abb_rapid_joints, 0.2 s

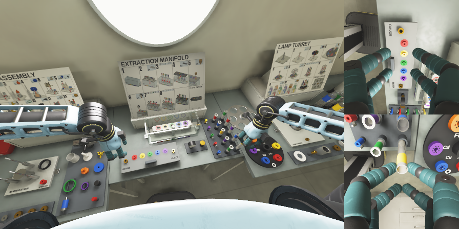R joints 68 83 -96 114 -99 76 -63, 327 -377 142, -20 -2 -98, 10 -99 0, 12, tips 19 -13 131, 19 15 131, -19 8 129, -19 -7 129. L joints 104 57 -125 134 -101 69 84, 331 186 205, 0 0 -100, 99 13 0, 31, tips 19 23 131, 19 -23 131, -19 -23 131, -19 23 131. Torso joints 828. Base. Head -5 55. Camera 125 -7 717, 57 -5 -82, -9 -100 0
T_ROB_R: MoveAbsJ [68.3,82.6,-96.4,113.7,-98.9,76.3,-63.4], vmax, fine, tool0;
T_ROB_R: g_MoveTo 11.7;
T_ROB_R: Set_thumb [18.6,-13.2,131.2];
T_ROB_R: Set_index [18.6,14.8,131.1];
T_ROB_R: Set_middle [-18.6,8.3,129.0];
T_ROB_R: Set_ring [-18.6,-7.2,128.9];
T_ROB_L: MoveAbsJ [104.3,57.0,-124.6,134.3,-100.7,68.6,84.2], vmax, fine, tool0;
T_ROB_L: g_MoveTo 30.5;
T_ROB_L: Set_thumb [18.7,23.4,130.8];
T_ROB_L: Set_index [18.6,-23.3,131.0];
T_ROB_L: Set_middle [-18.6,-22.7,131.2];
T_ROB_L: Set_ring [-18.6,22.7,131.0];
Set_torso [827.7];
Set_base [0.0,0.0,0.0];
Set_head [-5.1,55.1];

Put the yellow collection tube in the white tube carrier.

T_ROB_R: MoveAbsJ [72.1,81.2,-92.4,117.6,-95.6,83.7,-59.0], vmax, fine, tool0;
T_ROB_R: g_MoveTo 0.0;
T_ROB_R: Set_thumb [18.6,-9.0,129.9];
T_ROB_R: Set_index [18.6,5.8,128.1];
T_ROB_R: Set_middle [-18.6,6.3,128.0];
T_ROB_R: Set_ring [-18.6,-5.2,127.9];
T_ROB_L: MoveAbsJ [104.3,57.0,-124.6,134.2,-100.6,68.6,84.1], vmax, fine, tool0;
T_ROB_L: g_MoveTo 30.3;
T_ROB_L: Set_thumb [18.7,23.3,130.8];
T_ROB_L: Set_index [18.6,-23.1,130.9];
T_ROB_L: Set_middle [-18.6,-22.8,131.1];
T_ROB_L: Set_ring [-18.6,22.5,131.0];
Set_base [-0.2,0.1,0.0];
Set_head [-5.3,55.0];
